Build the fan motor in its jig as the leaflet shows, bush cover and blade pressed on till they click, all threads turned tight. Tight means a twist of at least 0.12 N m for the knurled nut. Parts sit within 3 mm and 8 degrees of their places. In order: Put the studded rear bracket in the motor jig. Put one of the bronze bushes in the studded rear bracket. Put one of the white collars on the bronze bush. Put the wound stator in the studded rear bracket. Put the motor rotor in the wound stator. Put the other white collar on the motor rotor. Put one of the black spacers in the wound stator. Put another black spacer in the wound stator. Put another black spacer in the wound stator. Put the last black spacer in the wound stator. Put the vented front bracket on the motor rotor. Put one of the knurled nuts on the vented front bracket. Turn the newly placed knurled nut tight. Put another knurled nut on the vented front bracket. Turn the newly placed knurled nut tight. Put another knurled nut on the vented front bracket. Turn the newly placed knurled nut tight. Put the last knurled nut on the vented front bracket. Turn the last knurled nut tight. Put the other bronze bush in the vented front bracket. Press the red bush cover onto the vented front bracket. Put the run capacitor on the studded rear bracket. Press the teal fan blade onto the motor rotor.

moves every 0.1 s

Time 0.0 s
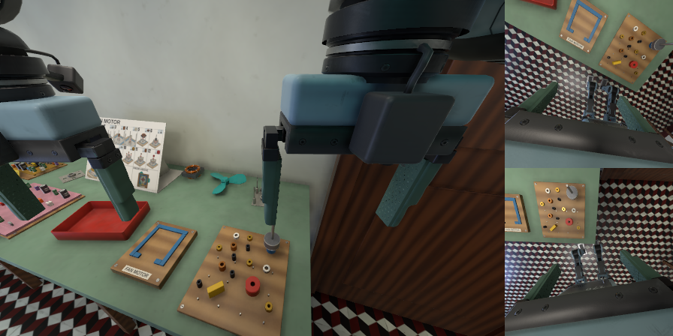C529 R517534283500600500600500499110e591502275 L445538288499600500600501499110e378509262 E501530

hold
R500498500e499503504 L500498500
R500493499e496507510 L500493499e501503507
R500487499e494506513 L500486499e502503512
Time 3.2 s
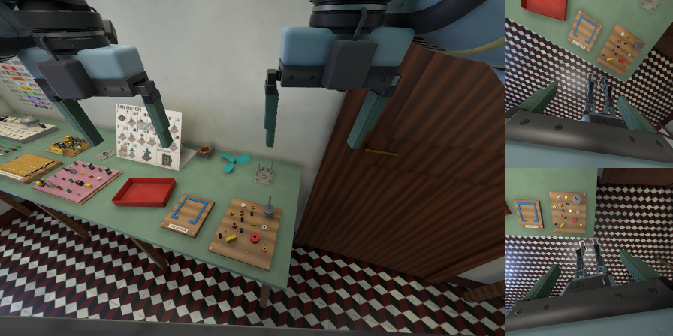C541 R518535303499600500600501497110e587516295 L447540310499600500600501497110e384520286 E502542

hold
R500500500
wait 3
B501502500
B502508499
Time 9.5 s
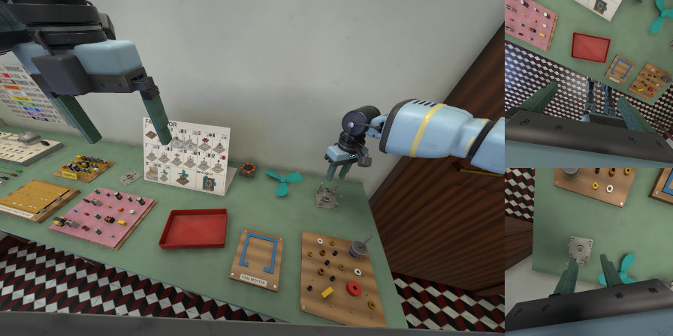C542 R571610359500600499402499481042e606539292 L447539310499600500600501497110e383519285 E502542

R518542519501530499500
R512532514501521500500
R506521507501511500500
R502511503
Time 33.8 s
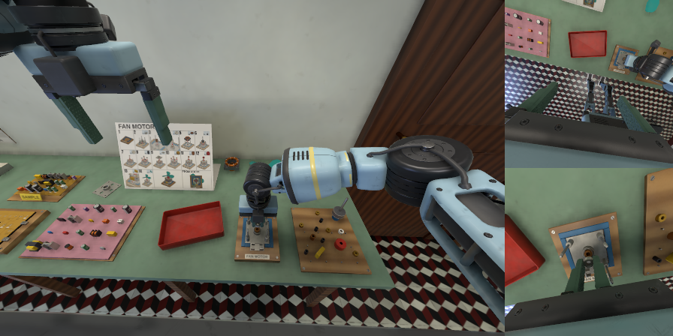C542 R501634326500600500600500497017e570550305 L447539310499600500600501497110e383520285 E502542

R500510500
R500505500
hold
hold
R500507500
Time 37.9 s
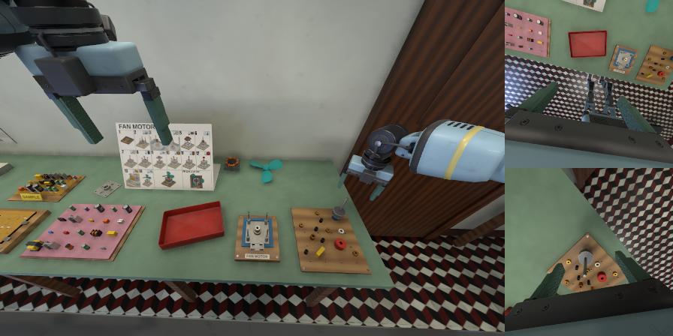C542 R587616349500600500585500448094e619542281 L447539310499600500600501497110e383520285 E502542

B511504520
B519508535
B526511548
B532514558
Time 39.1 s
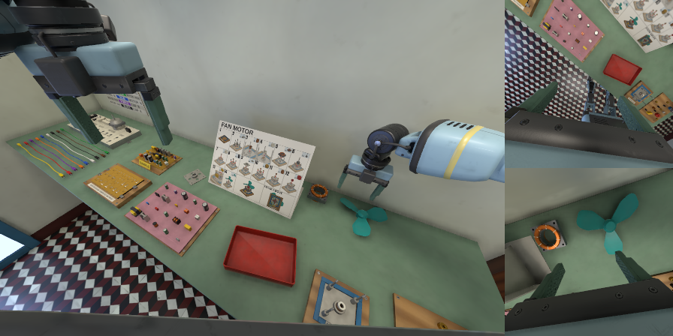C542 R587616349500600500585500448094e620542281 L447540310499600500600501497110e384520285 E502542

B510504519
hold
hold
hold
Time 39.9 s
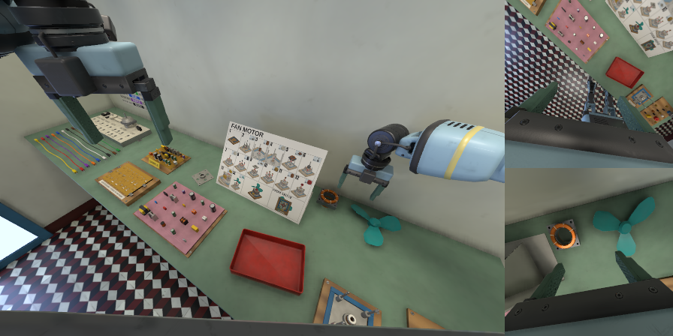C542 R587616349500600500585500448094e620542281 L447540310499600500600501497110e384520285 E502542

hold
hold
hold
R497505508
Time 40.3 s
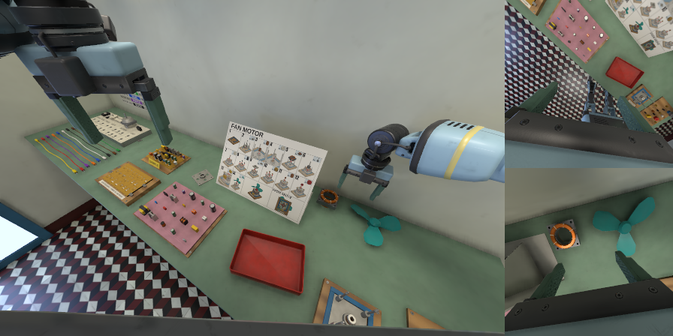C542 R587616349500600500585500448094e620542281 L447540310499600500600501497110e383520285 E502542

R494511516
R491523522
R489532526
R490535523
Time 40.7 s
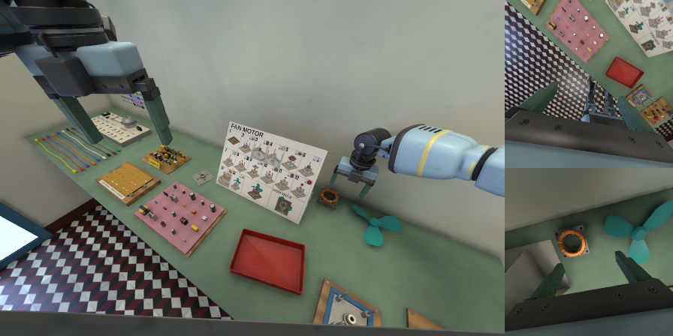C542 R584625358500600499585500448094e611548289 L447540310499600500600501497110e383520285 E502542

R492532519
R495524512
R497516507
R499509503
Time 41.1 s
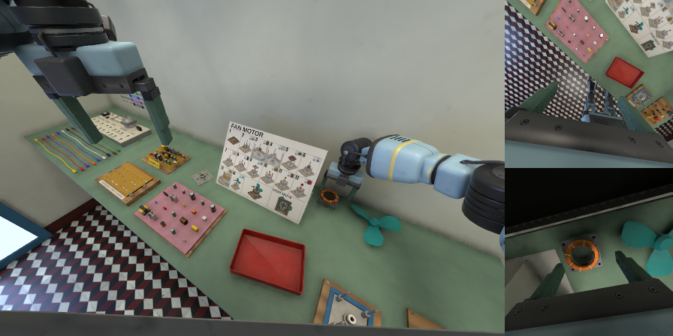C542 R581636364499600500585500448094e602555294 L447539310499600500600501497110e383520285 E502542

R500504501
hold
hold
R495507503500500499500
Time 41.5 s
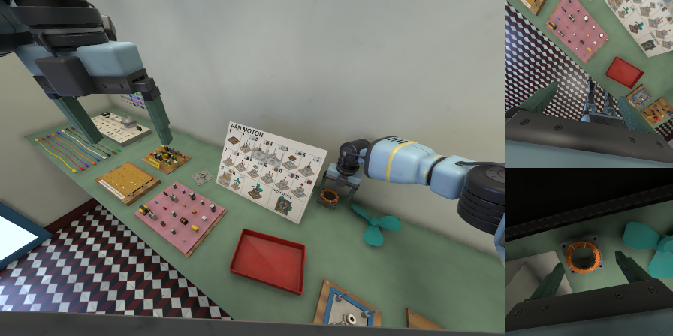C542 R581637364500600500585500448094e602556294 L447540310499600500600501497110e383520285 E502542

R491515505
R493524504
R498527502
R500520500
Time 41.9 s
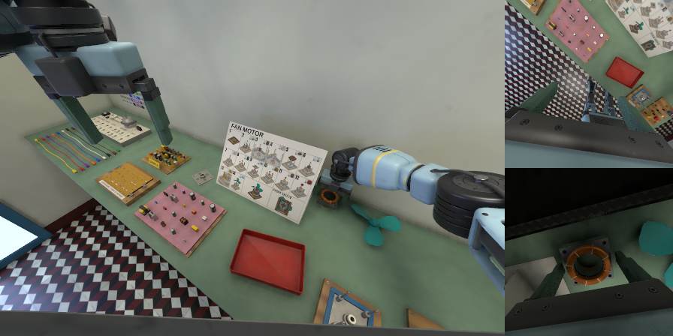C542 R578648365500600500585499448094e596562296 L447540310499600500600501497110e383520285 E502542

R500508500
R500501500
hold
R500501500500500500478
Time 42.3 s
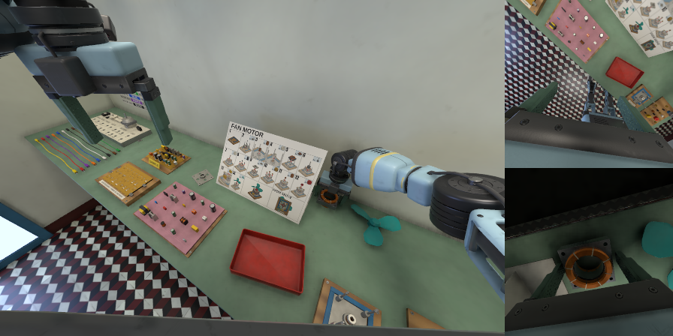C542 R578649366500600500585500448093e595563296 L447540310499600500600501497110e383520285 E502542

hold
hold
hold
hold
R500499500500500500492
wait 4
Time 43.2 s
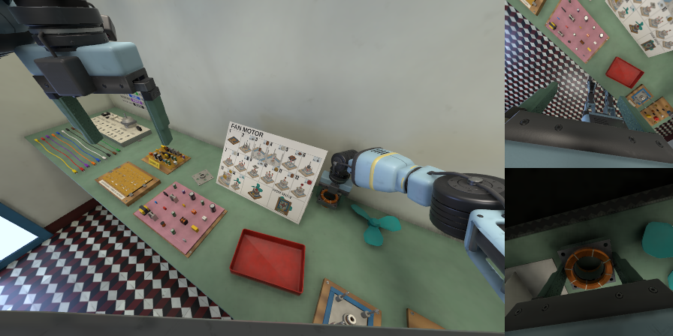C542 R578649366500600500585500448078e595564296 L447539310499600500600501497110e383520285 E502542

hold
hold
R500494499
R500489497
R501482486500499500500
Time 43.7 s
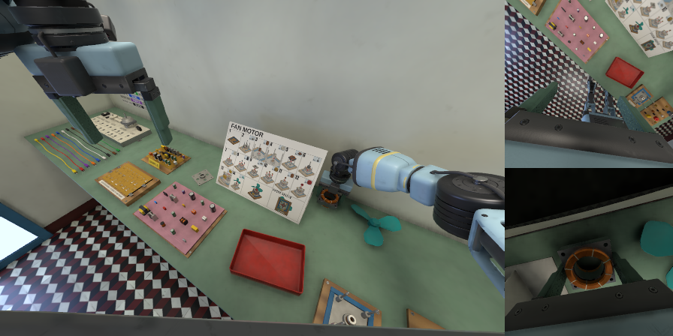C542 R578647365500600500585500448078e596562296 L447539310499600500600501497110e383520285 E502542

R501478472500498500500e534474485
R498473462500497500500
R492470456500495501500
R486470456500493501500
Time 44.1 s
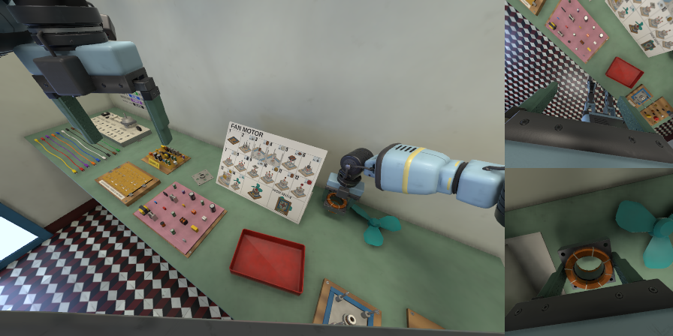C542 R577637350500600500588500452078e612551287 L447539310499600500600501497110e383519285 E502542

R480471456500491500500
R474471458500490500500
R469473461499490500500
R464475464499489500500e500485499
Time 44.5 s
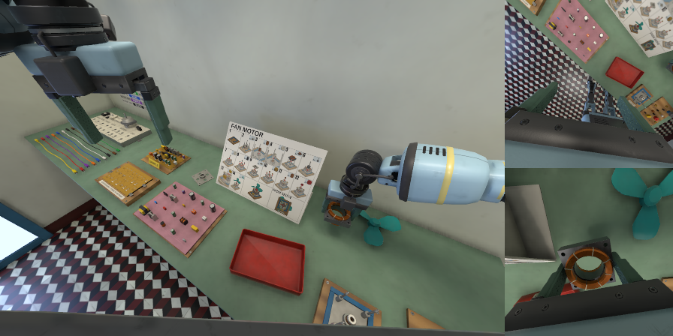C542 R567626331500600500594500465078e620544281 L447539310499600500600501497110e383520285 E502542

R460476468500489500500e493485505
R456479473500489500500e486488512
R451482479500489501500e478490518
R448486485500490501500e470493523
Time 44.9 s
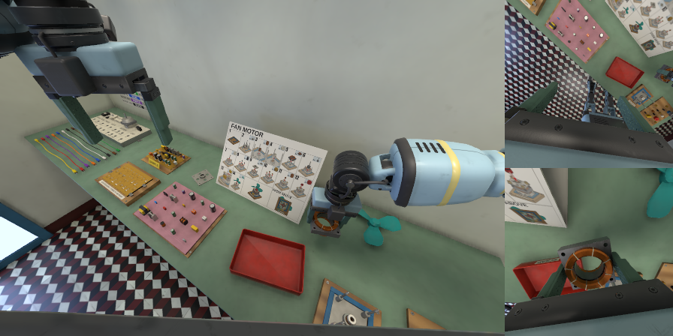C542 R548618318500600500598500481078e614539286 L447540310499600500600501497110e383520285 E502542

R446488493500491500500e463493526
R445494498499493500500e456498528
R445496505500494500500e453500526
R446500512500495501500e451503523
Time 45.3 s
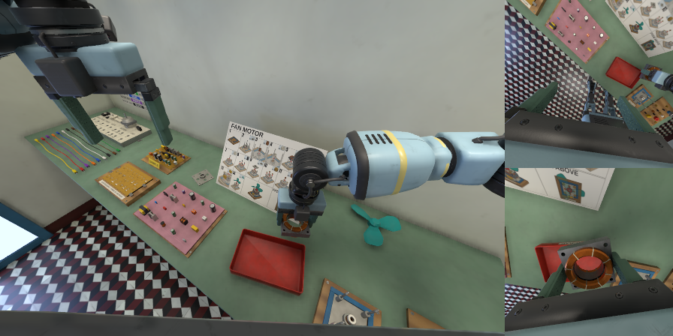C542 R525615317501600500600499493078e595538297 L447540310499600500600501497110e383520285 E502542

R448503517500497501500e451507519
R454505519501498500500e454509514
R461505519e460509510
R476504514e474506506
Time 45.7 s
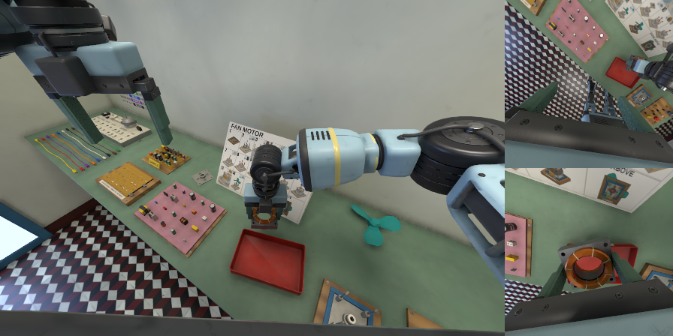C542 R504618325501600500600499496078e575542304 L447540310499600500600501497110e384520285 E502542

R491501506500500501500e490502502
R500497502
hold
hold
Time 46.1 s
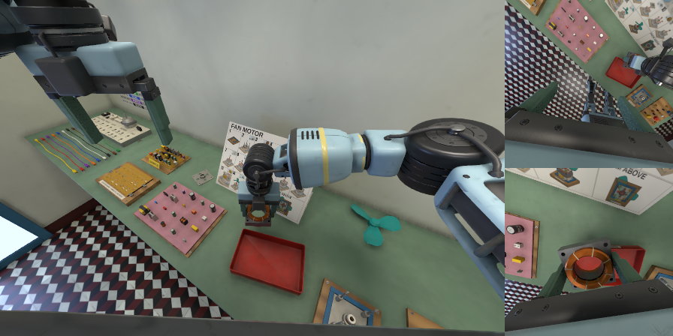C542 R501619326500600500600500496078e572542304 L447540310499600500600501497110e383520285 E502542

hold
hold
R500498501
hold
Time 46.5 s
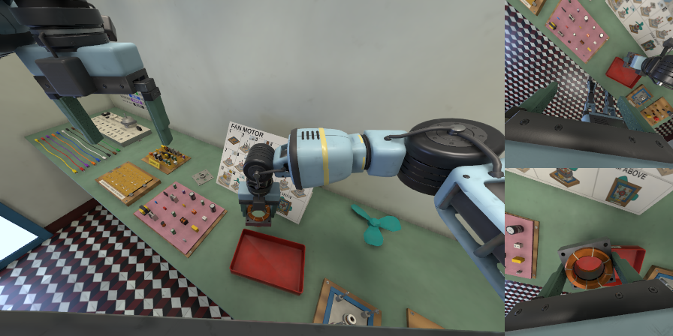C542 R501619327500600500600500496078e572542304 L447540310499600500600501497110e383520285 E502542

hold
hold
B498499496
B492497485
B483494471
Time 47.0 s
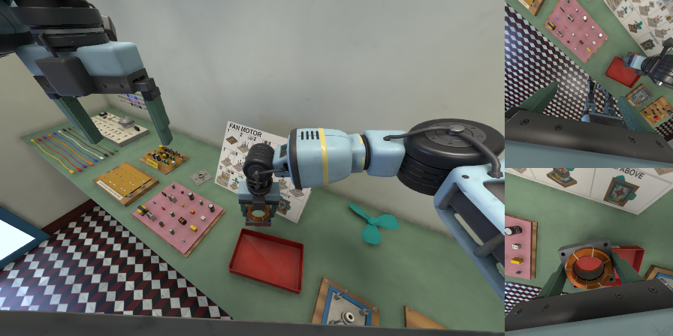C542 R502619327500600500600500496078e573542304 L447540310499600500600501497110e384520284 E502542

B475492457
B469490445
B464489437
B461488432
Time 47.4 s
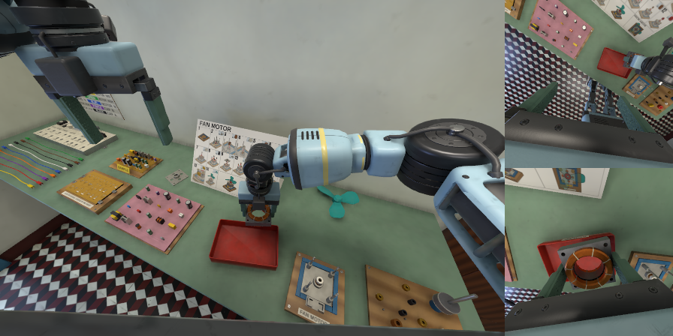C542 R501619327500600500600500496078e572542304 L447540310499600500600501497110e383520285 E502542

B459488429
B460489429
B462489433
B466490441
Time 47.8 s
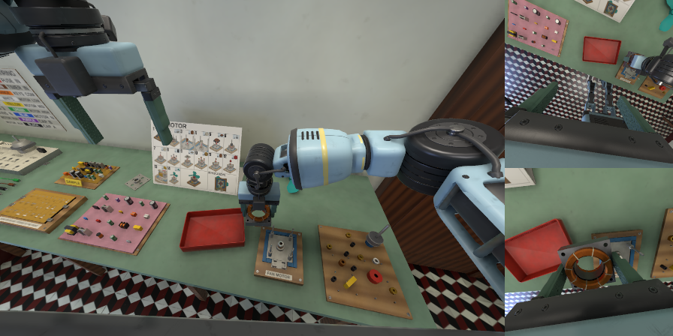C542 R501619327500600500600500496078e572542305 L447539310499600500600501497110e383520286 E502542

B472491451
B480493463
B488496476
B495499490
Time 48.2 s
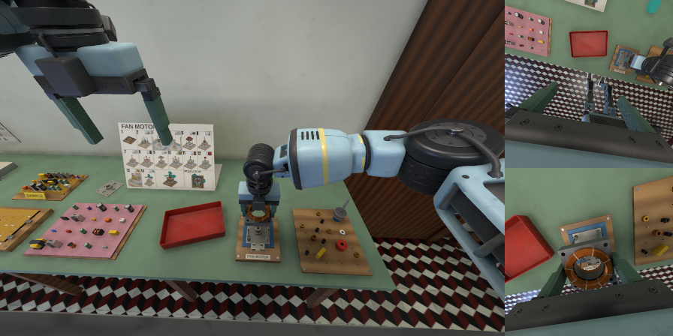C542 R501619327500600500600500496078e572542305 L447539310499600500600501497110e383520286 E502542

hold
hold
hold
hold
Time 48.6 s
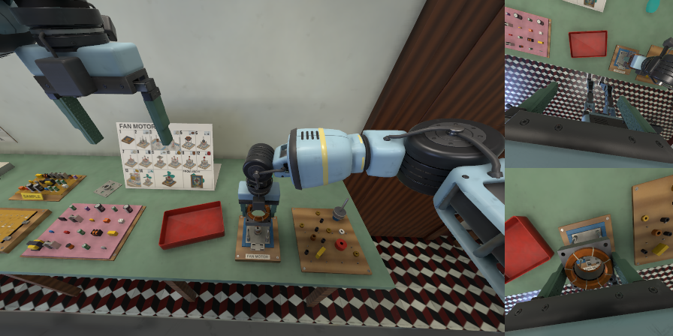C542 R501619327500600500600500496078e573542304 L447540310499600500600501497110e384520285 E502542

hold
hold
hold
R500506499
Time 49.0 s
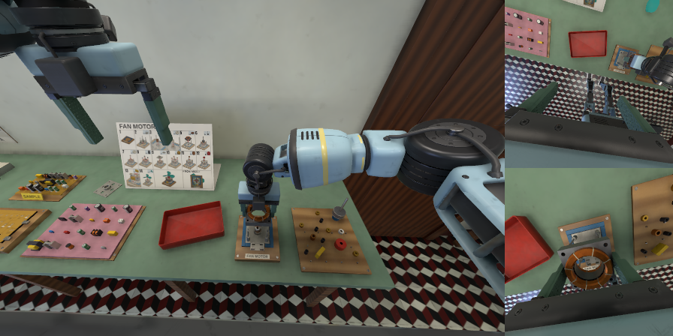C542 R501619327500600500600500496078e572542304 L447540310499600500600501497110e383520285 E502542

R499513498
R499510498
R499503500
R500499500
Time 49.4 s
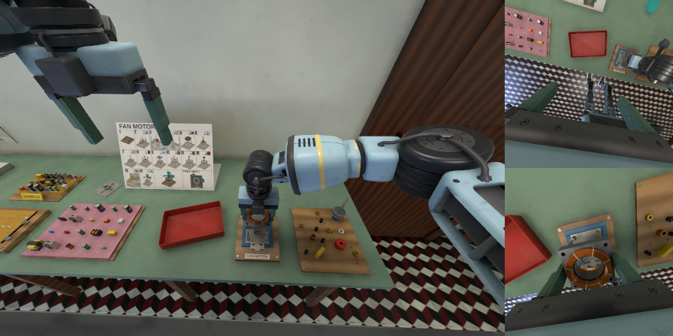C542 R501624326500600500600500496078e572545304 L447540310499600500600501497110e383520285 E502542

hold
hold
hold
R500500500
R500503501
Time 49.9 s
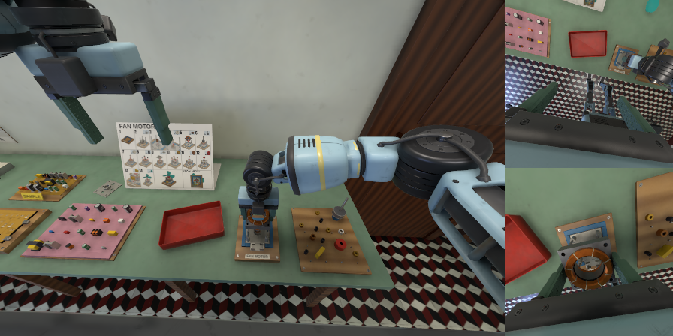C542 R501624326500600500600500496078e572545305 L447540310499600500600501497110e383520285 E502542

R500505500
R500504500
R500502500
hold
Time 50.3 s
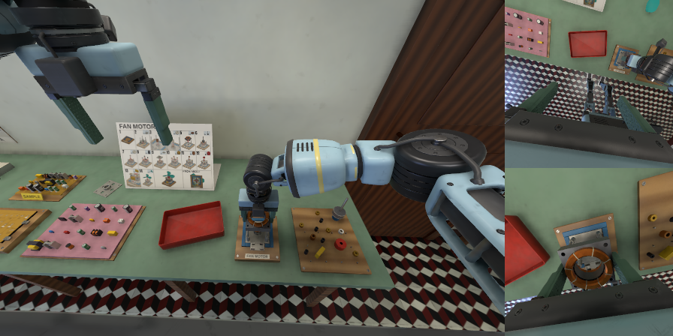C542 R501627327500600500600500496078e571547305 L447540310499600500600501497110e383520285 E502542

hold
hold
R500508499
R500519499
R500523500
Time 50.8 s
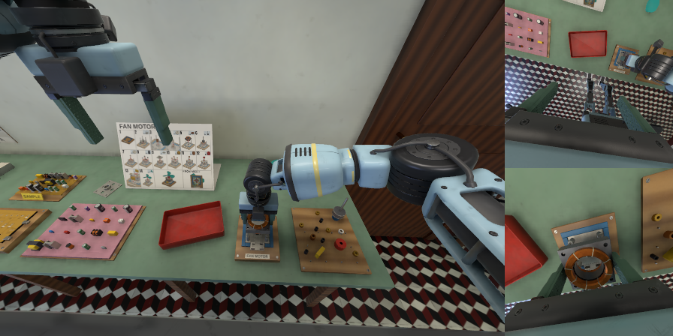C542 R501632327500600500600500496078e571550305 L447540310499600500600501497110e383520285 E502542

R500520500
R500513500
R500505499
R500499500
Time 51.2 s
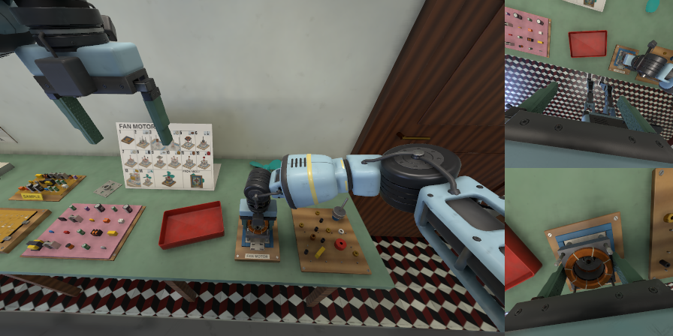C542 R501639327500600500600500496078e569554305 L447540310499600500600501497110e383520285 E502542

hold
hold
R500500500500500500510
R500500500500500500507
hold
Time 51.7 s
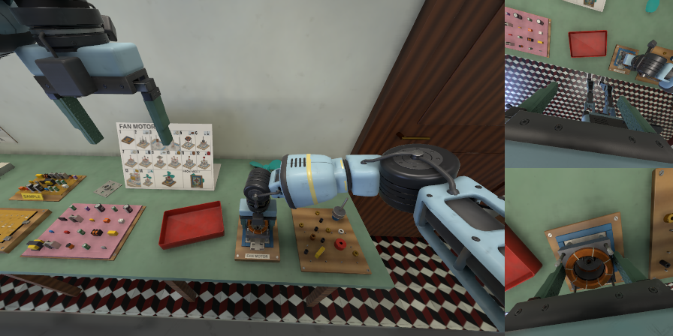C542 R501639327500600500600500496085e569554305 L447540310499600500600501497110e383520285 E502542

R500501499
R500492500
R500476500
R507463501500501500500
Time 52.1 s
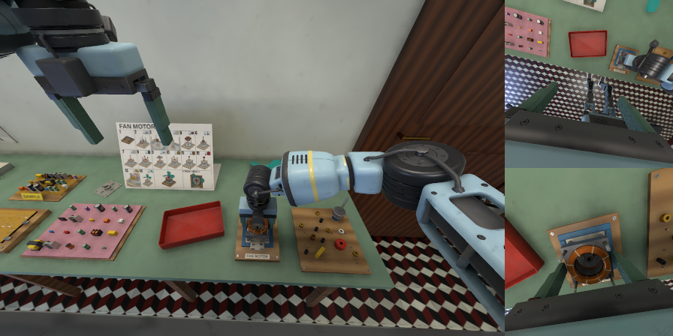C542 R501634327500600500600500496085e570551305 L447540310499600500600501497110e383520285 E502542

R518457503500504500500
R532459506500507500460e530472494
R543467509500509500460e537476490
R549476510499511500460
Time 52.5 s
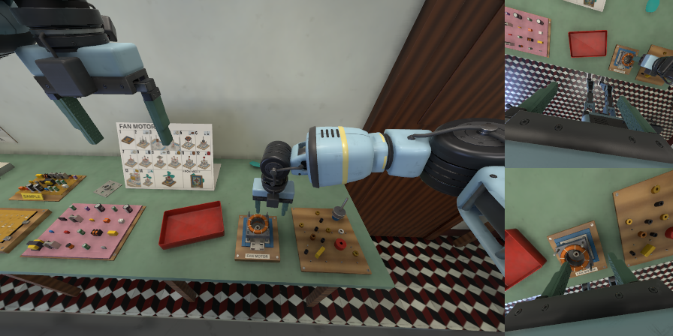C542 R514617329500600501599500487062e583540302 L447540310499600500600501497110e383520285 E502542

R552481511499512500460
R554486511500512500500
R554489511500512499500
R555492511500512499500e533495480
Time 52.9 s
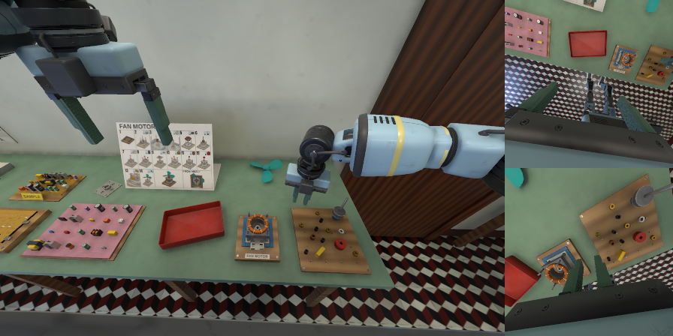C542 R537610334500600500595500469022e601537294 L447540310499600500600501497110e383520285 E502542

R555495511500512500500e531496479
R555497511500512500500
R555501511500512500500
R553505511500511500500
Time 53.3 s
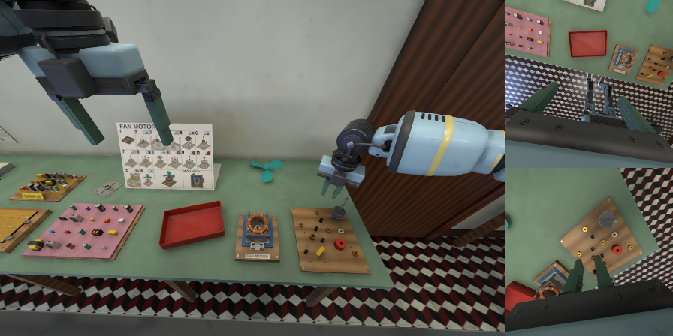C542 R562609340499600500588501452022e615537285 L447540311499600500600501497110e383520286 E502542

R549510510500511499500
R538513508500509499500
R523514505500505500500
R511512502500502500500
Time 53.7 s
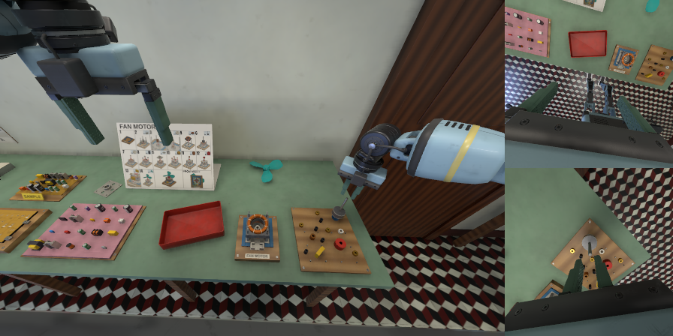C542 R579614343499600500581500441022e620541280 L447540311499600500600501497110e383520285 E502542

R503506501
R500502500
hold
hold
hold
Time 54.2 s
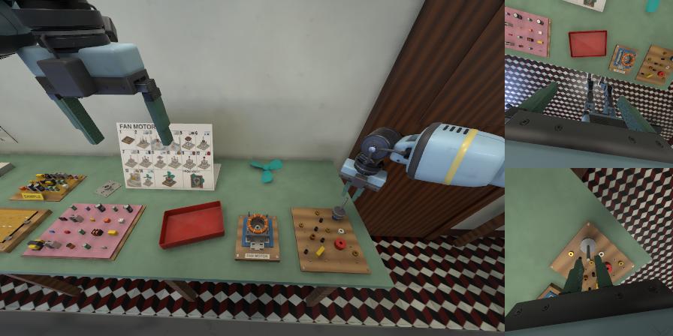C542 R580616344500600500581500441022e620542280 L447540311499600500600501497110e383520285 E502542

R499502501
R499506501e498499503
R499518501
R500529500
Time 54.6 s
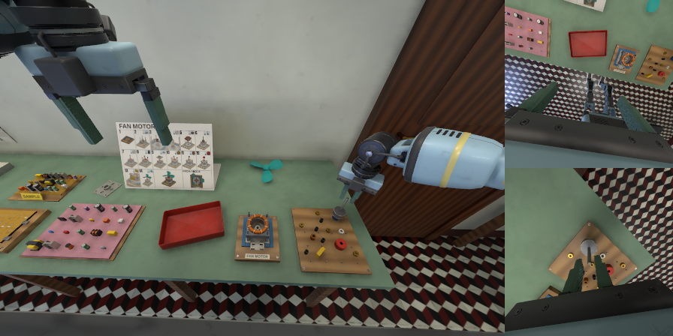C542 R579621343500600500581500441022e619542281 L447539310499600500600501497110e384520285 E502542

R501534500
R501534500
R500522500
R499509500
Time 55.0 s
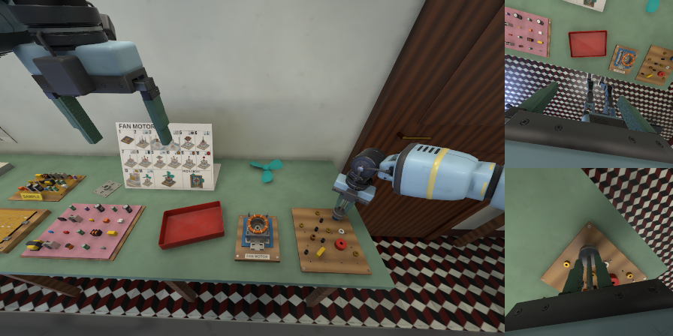C542 R579633343500600500581500441022e618549283 L447539310499600500600501497110e383520285 E502542

hold
hold
R501500500500500500485
hold
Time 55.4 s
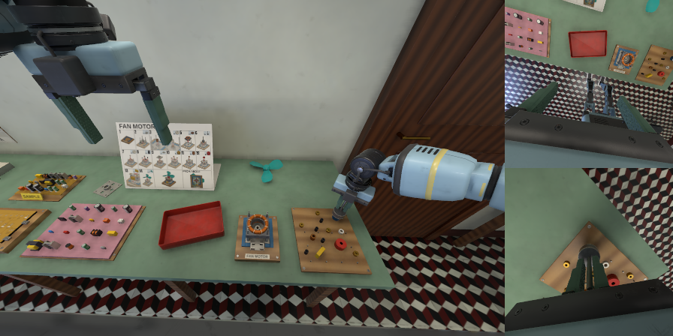C542 R579633343500600500581500441008e618549283 L447539310499600500600501497110e383520285 E502542

hold
R500499500500500500497
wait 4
R499499500
hold
hold
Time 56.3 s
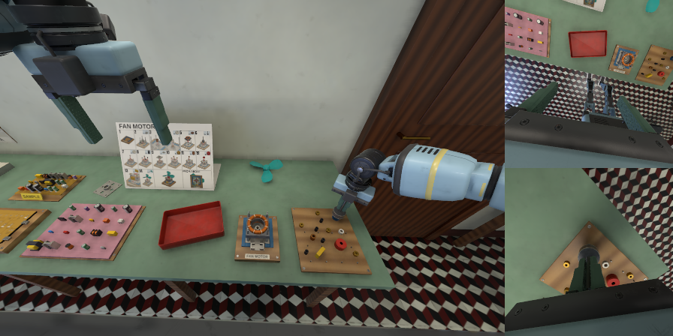C542 R579633343500600500581500441008e618549283 L447539310499600500600501497110e383520285 E502542

hold
R500485500
R498471499
R486462497500497500500e500480499
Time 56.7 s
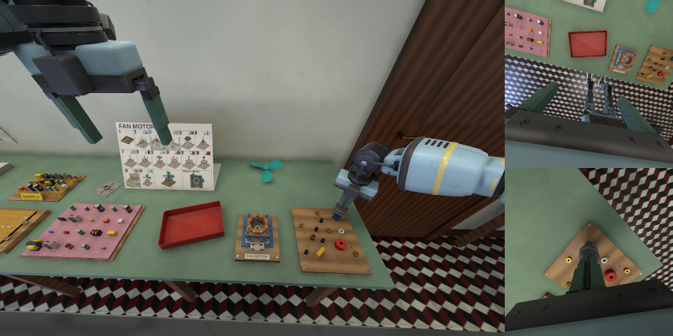C542 R578625343500600500581500441008e619546282 L447539310499600500600501497110e383519285 E502542

R471461494500494500500e494479504
R460464493500492500500e489482508
R455471491500490500500e485485512
R452475490500489500500
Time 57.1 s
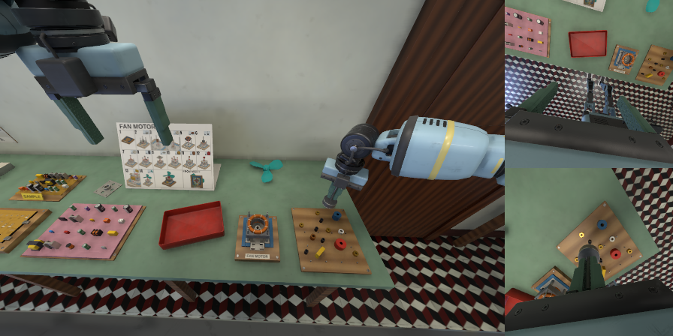C542 R561611339500600500588500453008e615538285 L447540310499600500600501497110e383520285 E502542

R452478490500489500500
R450480491500489500500
R449484489500489500500
R448486489500489500500e469490517
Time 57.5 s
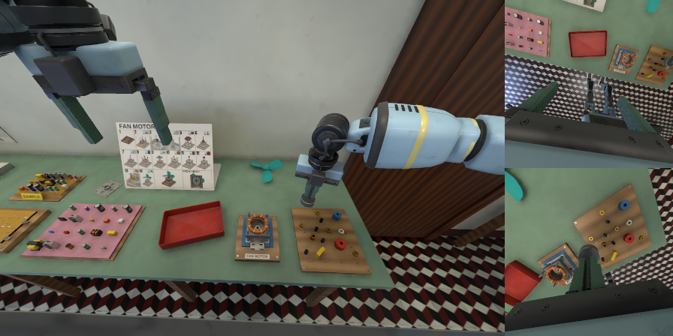C542 R538603334500600500595500468008e604534292 L447539310499600500600501497110e383520285 E502542

R447488490500488500500e465491517
R447493490500488500500e463495516
R448499489500489500500e461499515
R449508489500489501500e461503514
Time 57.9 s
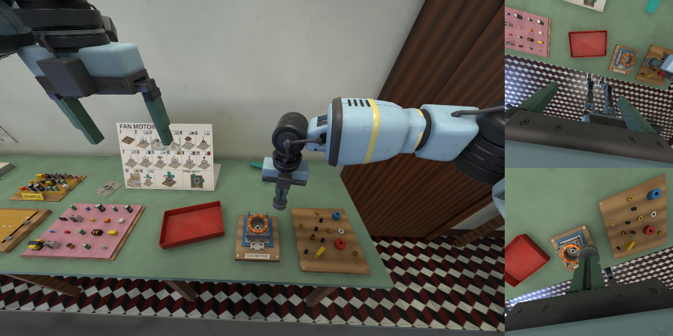C542 R515602330501600500599499486008e587532300 L447540311499600500600501497110e383520285 E502542

R452516490500489501500
R464528493500492500500
R478535496500495500500
R491532498
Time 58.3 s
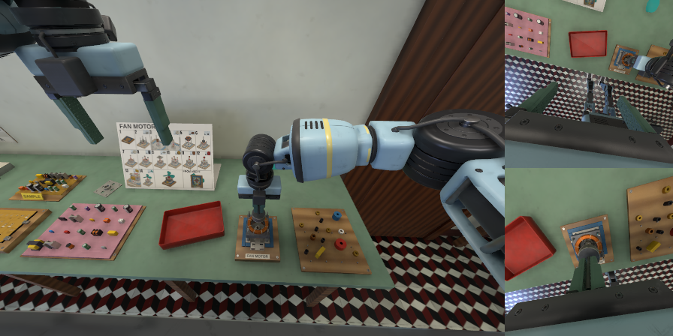C542 R501615327500600500600500497008e573539304 L447540310499600500600501497110e384520285 E502542

R499522499
R501512500
R500505499
hold
